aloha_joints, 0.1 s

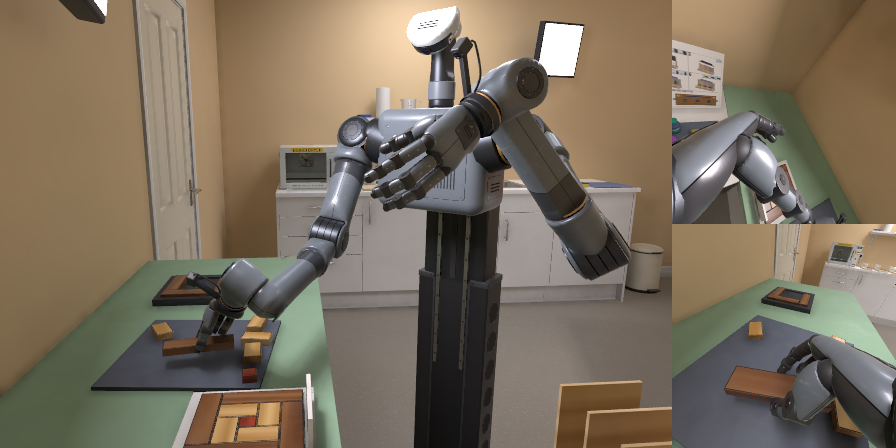R joints 29 1 -13 60 -29 -109 162, 578 -286 61, 35 -33 -88, -74 -67 -5, 19, tips 16 22 123, 26 71 125, 6 45 63, -14 43 57. L joints 28 40 3 127 56 -86 99, 586 180 468, 25 -87 -43, -84 -42 35, 96, tips 17 13 122, 29 -106 123, 6 -107 125, -18 -107 121. Torso joints 799. Base. Camera 1163 552 524, -77 -61 -20, -62 78 0
[0.488, 0.703, 0.061, 2.218, 0.985, -1.505, 1.736, 1.00, 0.017, 0.013, 0.122, 0.029, -0.106, 0.123, 0.006, -0.107, 0.125, -0.018, -0.107, 0.121, 0.505, 0.012, -0.235, 1.048, -0.498, -1.911, 2.835, 0.20, 0.016, 0.022, 0.123, 0.026, 0.071, 0.125, 0.006, 0.045, 0.063, -0.014, 0.043, 0.057, 0.799, 0.000, 0.000, 0.000]

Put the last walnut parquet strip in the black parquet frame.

[0.487, 0.703, 0.061, 2.221, 0.985, -1.505, 1.737, 1.00, 0.017, 0.013, 0.122, 0.029, -0.106, 0.124, 0.006, -0.107, 0.125, -0.018, -0.107, 0.121, 0.384, 0.058, -0.224, 1.227, -0.545, -1.934, 2.790, 0.04, 0.019, 0.036, 0.120, 0.025, 0.058, 0.121, 0.006, 0.045, 0.063, -0.013, 0.043, 0.056, 0.799, 0.000, 0.000, 0.000]
